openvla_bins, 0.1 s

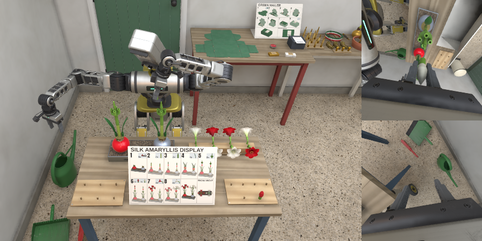R -719 45 1627, -3 73 68, -91 -31 29, 64. L -121 -120 1339, -32 70 64, 3 68 -73, 21. Base. Camera 1254, 3 -73 -68

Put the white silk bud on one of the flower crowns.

128 128 128 128 128 128 148 133 128 128 128 128 128 0 128 128 128
